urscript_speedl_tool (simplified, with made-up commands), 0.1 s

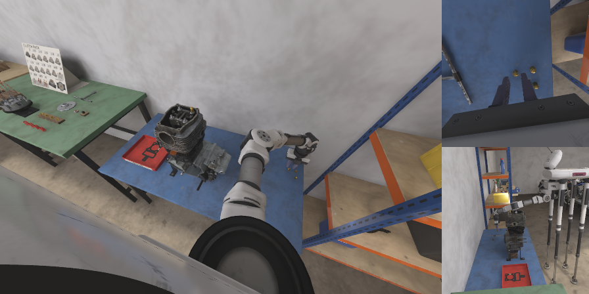R 419 744 479, -1 100 1, 93 1 -36, 24. Base. Head 21 50. Camera 792, 0 77 64, 100 0 0

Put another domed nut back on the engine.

speedl(in_tool([0.005, 0.003, 0.080, 0.00, 0.00, 0.00]), a=5)
rq_move(199)
set_base([0.000, 0.000, 0.00])
set_head([0.00, 0.00])
